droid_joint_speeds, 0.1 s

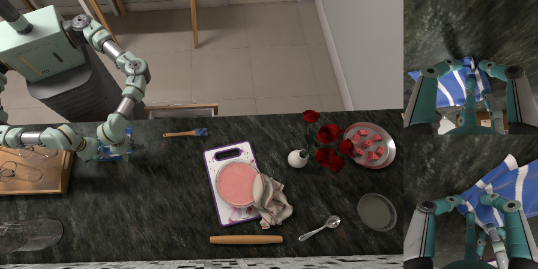R joints 95 4 -91 69 -116 100 111, 565 61 928, 4 13 -99, -23 97 12, 35, tips 0 -25 146, 23 13 147, -22 12 147. L joints 91 27 -85 70 -121 113 4, 596 162 929, -5 -13 -99, 100 -5 -4, 35, tips 0 25 146, 22 -12 147, -22 -13 146. Torso joints 303. Base. Camera 1020 394 1899, -34 11 -93, 41 91 -4

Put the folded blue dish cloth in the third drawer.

[0.00, 0.00, 0.00, -0.01, 0.00, 0.00, -0.01, 0.75, 0.000, 0.000, 0.000, 0.000, 0.000, 0.000, 0.000, 0.000, 0.000, 0.00, -0.01, 0.00, -0.01, 0.00, 0.00, -0.01, 0.75, 0.000, 0.000, 0.000, 0.003, -0.010, -0.004, 0.000, 0.000, 0.000, 0.000, 0.000, 0.000, 0.00]
